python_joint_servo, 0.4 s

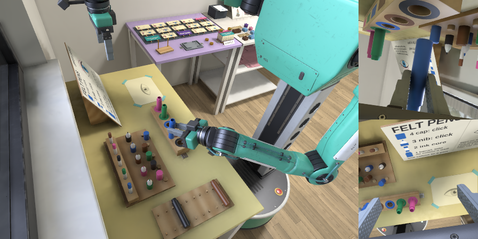R joints 95 53 -86 90 93 -97 41, 635 -355 343, 0 0 -100, -8 -100 0, 110. L joints 6 6 -33 108 46 -49 142, 505 -99 119, 40 -85 -35, 90 43 -1, 22. Torso joints 662. Base. Camera 812 344 733, -41 -55 -72, -85 53 8
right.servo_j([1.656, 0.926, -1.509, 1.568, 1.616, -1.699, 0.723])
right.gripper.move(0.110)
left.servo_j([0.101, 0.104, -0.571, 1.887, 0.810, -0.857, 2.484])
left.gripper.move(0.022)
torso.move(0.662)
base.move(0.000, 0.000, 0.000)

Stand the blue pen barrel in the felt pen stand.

right.servo_j([1.656, 0.927, -1.509, 1.569, 1.616, -1.699, 0.723])
left.servo_j([0.062, 0.009, -0.626, 1.867, 0.679, -0.842, 2.508])
left.gripper.move(0.000)
